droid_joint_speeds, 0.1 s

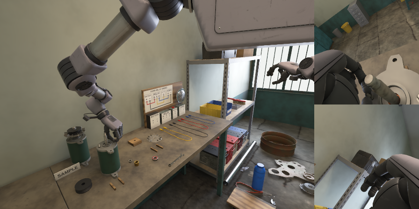R joints -4 11 124 39 -35 -23, 544 -221 428, 71 29 -65, 60 24 76, 36, tips 15 22 124, 23 73 126, 5 73 125, -11 40 66, -27 38 59. L joints -16 57 72 97 -83 -122, 219 556 156, 0 0 -100, 10 99 0, 0, tips 15 -35 108, 21 -54 110, 5 -44 74, -11 -40 66, -27 -38 59. Torso joints 713. Base. Camera -386 118 556, 91 29 -29, 29 -96 -6

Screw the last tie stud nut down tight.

[-0.01, 0.00, 0.00, 0.00, 0.00, 0.00, 0.62, 0.000, 0.000, 0.000, 0.000, 0.000, 0.000, 0.000, 0.000, 0.000, 0.000, 0.000, 0.000, 0.000, 0.000, 0.000, 0.49, -0.50, 0.10, -1.47, -1.21, -1.42, 1.00, 0.001, -0.010, -0.002, -0.001, 0.011, 0.007, 0.000, 0.000, 0.000, 0.000, 0.010, -0.012, 0.000, 0.000, 0.000, 0.000, 0.000, 0.000, 0.00]
